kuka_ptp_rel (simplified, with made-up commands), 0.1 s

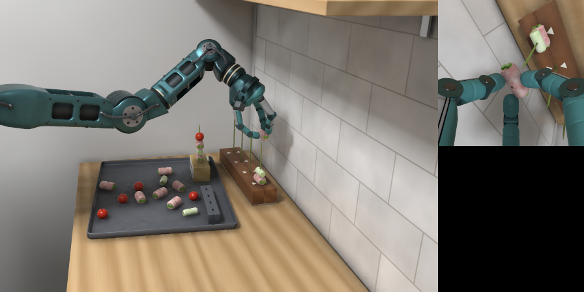R joints -20 70 54 -48 -87 -108, 750 133 199, 44 -2 -90, -48 84 -25, 20, tips 0 -16 150, 18 11 152, -16 9 150. Torso joints 585. Base. Camera 355 -980 587, 22 91 -35, 97 -24 1

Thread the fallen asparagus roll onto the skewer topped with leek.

PTP_REL {A1 0.05, A2 -0.18, A3 0.03, A4 -0.17, A5 -0.08, A6 0.08}
GRIP(5.4)
